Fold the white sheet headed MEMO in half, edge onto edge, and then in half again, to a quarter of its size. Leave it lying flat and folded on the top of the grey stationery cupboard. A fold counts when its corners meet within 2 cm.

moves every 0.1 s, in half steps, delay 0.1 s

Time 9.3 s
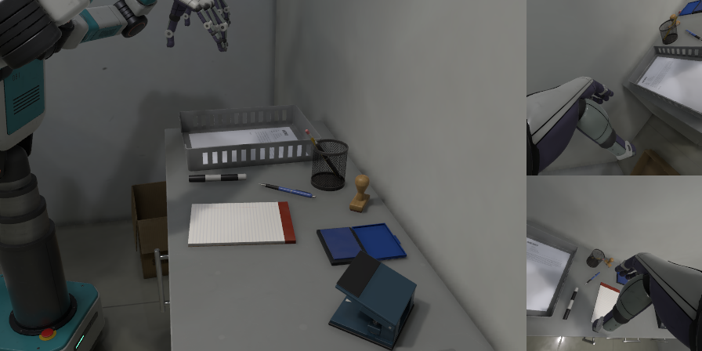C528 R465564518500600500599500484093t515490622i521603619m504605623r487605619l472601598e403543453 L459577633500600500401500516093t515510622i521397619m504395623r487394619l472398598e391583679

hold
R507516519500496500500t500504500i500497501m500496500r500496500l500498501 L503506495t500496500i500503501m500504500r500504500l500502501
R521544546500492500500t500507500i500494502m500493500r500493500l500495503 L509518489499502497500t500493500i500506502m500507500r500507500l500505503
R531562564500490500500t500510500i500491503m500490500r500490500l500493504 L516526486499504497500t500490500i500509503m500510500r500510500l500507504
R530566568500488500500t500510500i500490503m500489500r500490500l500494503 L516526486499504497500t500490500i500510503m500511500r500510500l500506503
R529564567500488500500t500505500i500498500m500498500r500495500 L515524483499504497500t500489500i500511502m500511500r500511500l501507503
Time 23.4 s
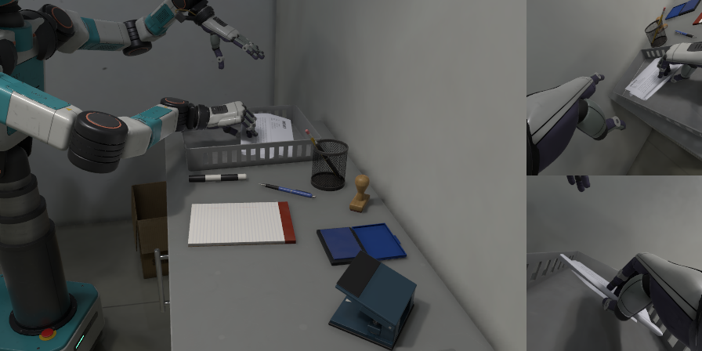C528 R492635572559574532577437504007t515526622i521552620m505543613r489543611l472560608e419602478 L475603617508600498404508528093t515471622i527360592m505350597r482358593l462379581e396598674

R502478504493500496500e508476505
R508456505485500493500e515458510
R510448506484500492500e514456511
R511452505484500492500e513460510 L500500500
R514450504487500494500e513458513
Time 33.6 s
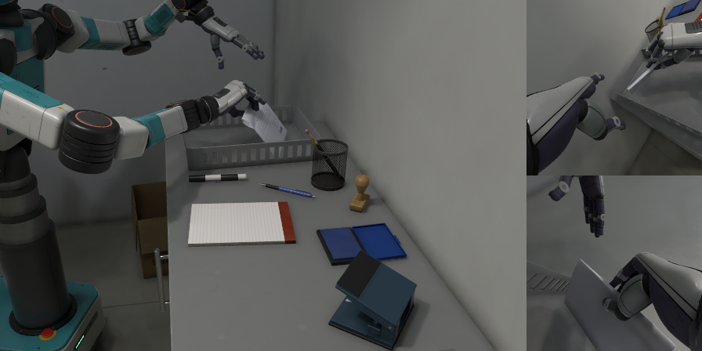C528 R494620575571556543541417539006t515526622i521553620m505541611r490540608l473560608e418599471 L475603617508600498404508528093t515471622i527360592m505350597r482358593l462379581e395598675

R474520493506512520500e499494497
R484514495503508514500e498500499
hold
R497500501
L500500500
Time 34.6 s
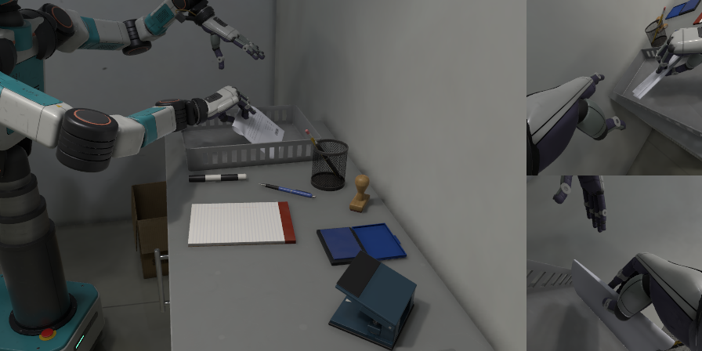C528 R488624575566563541554422533006t515526622i521553620m505541611r490540608l473560608e417598470 L475603617508600498404508528093t515471622i527360592m505350597r482358593l462379581e395598674

hold
hold
hold
R498502499502502501500
R491512492505506510500
R485524486509510520500
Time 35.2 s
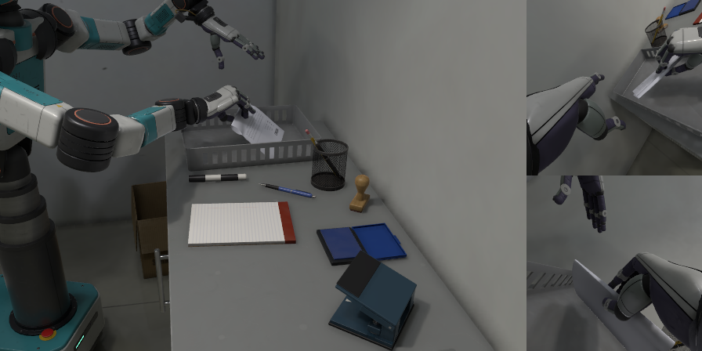C528 R488624575566563541554422533006t515526622i521553620m505541611r490540608l473560608e417598470 L475603617508600498404508528093t515471622i527360592m505350597r482358593l462379581e395598674

R486530484511512524500e495510492
R488532485512512522500e493514496
R490534486513512517500e492520497
R490532489512510515500
R494522494508506510500
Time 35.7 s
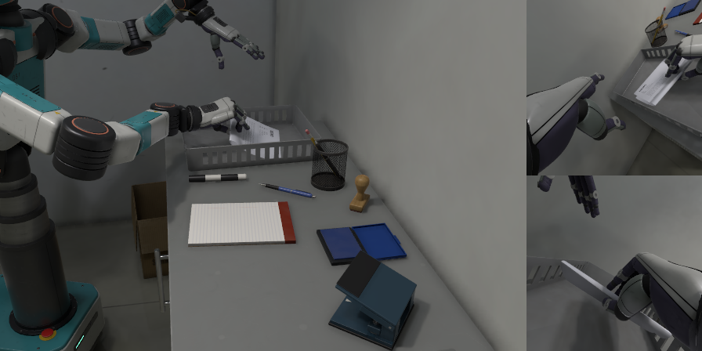C528 R484632571558570542570431518006t515526622i521553620m505541611r490540608l473560608e416602468 L475603617508600498404509528093t515471622i527360592m505350597r482358593l462379581e395598674

hold
R500498500
hold
hold
hold
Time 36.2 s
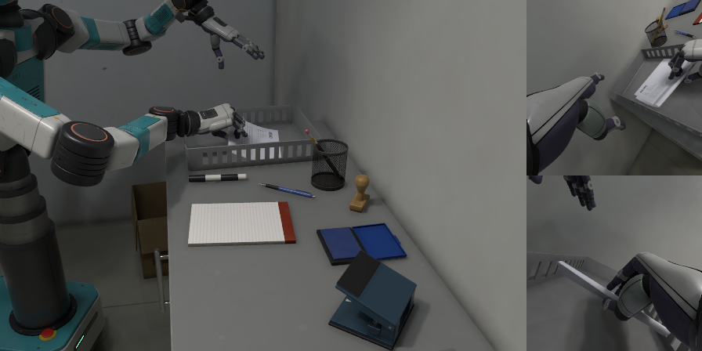C528 R484635570556571543574434514006t515526622i521553620m505541611r490540608l473560608e415604468 L475603617508600498404508528093t515471622i527360592m505350597r482358593l462379581e395598674

hold
hold
hold
L501500498
hold
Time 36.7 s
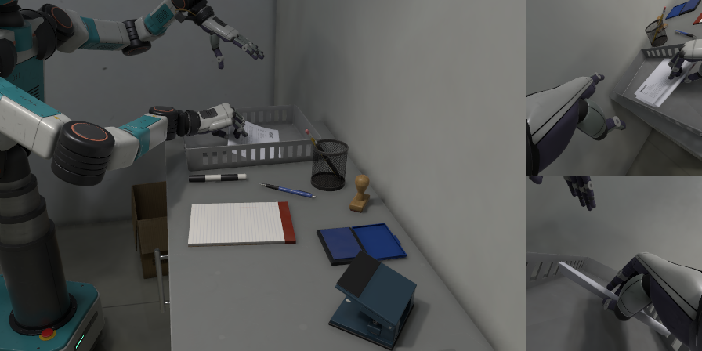C528 R483635571556571543574434514006t515526622i521553620m505541611r490540608l473560608e415604468 L474603617508600498404508528093t515471622i527360592m505350597r482358593l462379581e395598675

hold
hold
L492516471493506493500
L486534444486512489500
L482542435484516488500
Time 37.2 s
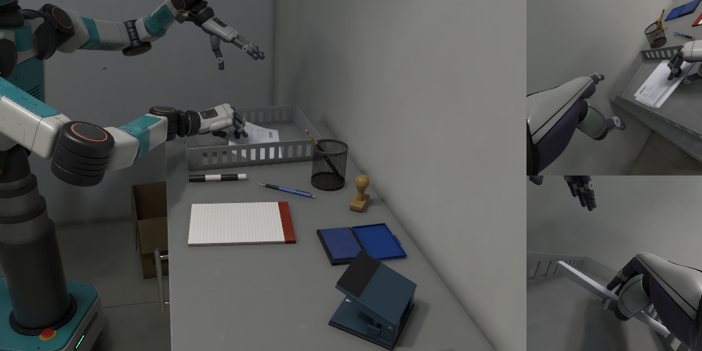C528 R484635570556571543574434514006t515526622i521553620m505541611r490540608l473560608e415604468 L474605614510599495405511529093t515471622i527360592m505350597r482358592l462379581e394599675

L485542434482516487500
L486544435482514487500
L487546438484514488500
L492548448486512489500
L499554460486510492500
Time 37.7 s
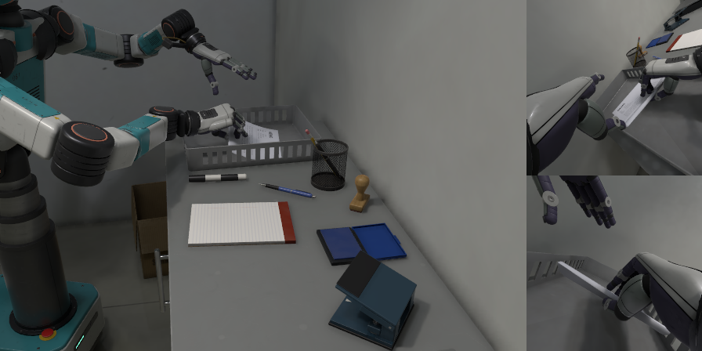C528 R484635570556571543574434514006t515526622i521553620m505541611r490540608l473560608e415604468 L471617596520596478412527540093t515471622i527360592m505350597r482358592l462379581e389610673

L506560468488508493500
L510562473490506494500
L511562479490506494500
L512558481490504494500
L519542484493502496500
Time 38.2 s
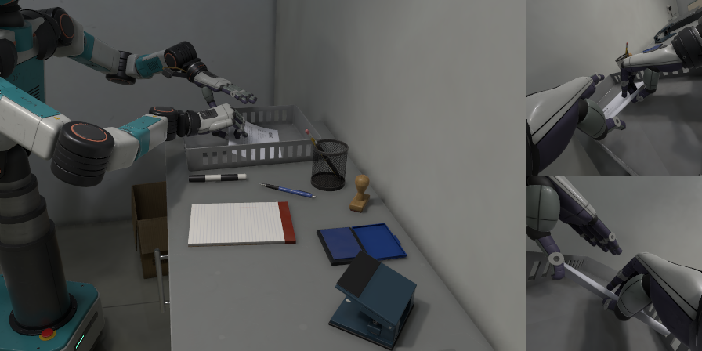C528 R483635570556571543574434514006t515526622i521553620m505541611r490540608l473560608e415604468 L473633587524591466418538543093t515471622i527360592m505350597r482358592l462379581e384622668

L528524489
L533512492
L536506494
L536504494
L532504494
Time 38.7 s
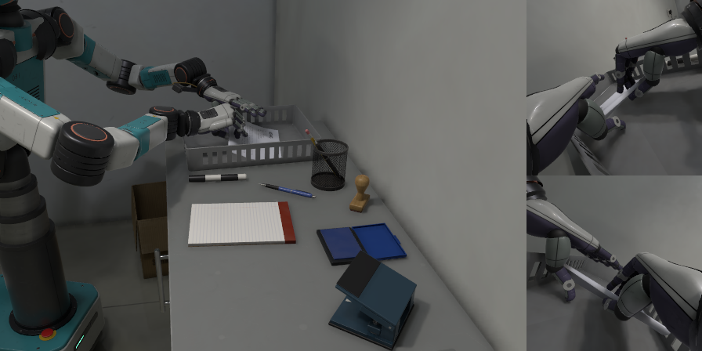C528 R484635570556571543574434514006t515526622i521553620m505541611r490540608l473560608e415604468 L480640583525589463419540542093t515471622i527360592m505350597r482358592l462379581e387628662

L518502494
hold
L500500500
hold
Ri500509502m499507506r499508506l501507500
Ri499507501m499513508r499513508l500513500
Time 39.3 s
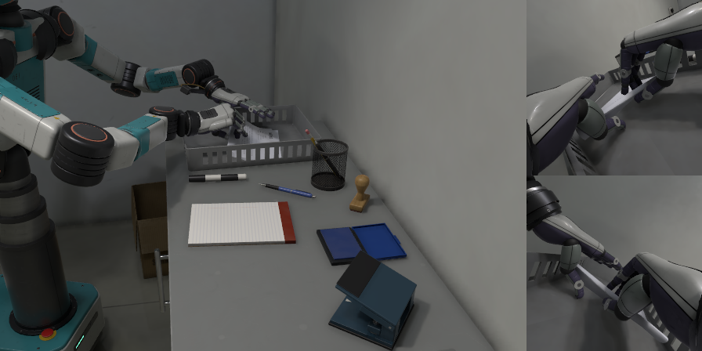C528 R484635570556571543574434514006t515526622i521553621m505541611r490540608l473561608e415604468 L485641583526589463419541542093t516471622i527360592m505350597r482358592l462379581e391628660

Ri499507501r499514507l501514500
Ri500508501m500511504r500514506l501514499
Ri500513502m500511503r500514504l500511498
Ri501514502m500511503r500513503l499510498
Ri500512500m500511502r499512502l499508498
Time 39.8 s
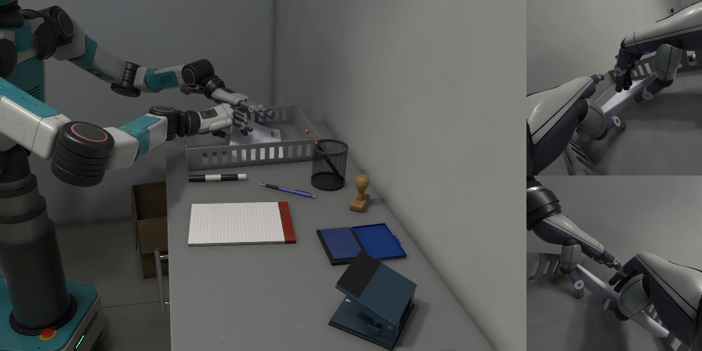C528 R484635570556571543574434514024t515526622i520569623m504560621r489562619l473581606e415604468 L485641583526589463419540542093t516470622i527360592m505350597r482358592l462379581e391628660

Rm500511502r499512501
Ri500507500m500511501r499511500
Ri500507500m500511501r500511500
Ri501507499m500511500r500511499
Ri501506499m500511500r500508499
